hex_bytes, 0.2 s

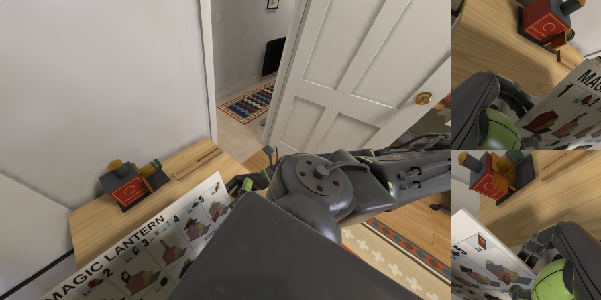R 9 464 209, -64 21 -74, -58 49 65, 30, tips 15 23 124, 23 68 125, 6 68 125, -10 40 66, -22 39 60. L -286 464 -55, 80 21 56, 58 -49 -65, 28, tips 15 -24 125, 24 -67 125, 6 -67 126, -10 -40 66, -21 -39 60. Base. Head -52 47. Camera 1414, 0 73 68, 100 0 0

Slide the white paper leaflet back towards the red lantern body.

7FC80183F800800800C2C8018278018007DC8008007D98008008008008008008007FD80183B800800800CE18017DD801800827800800834800800800800800800800800800800800800
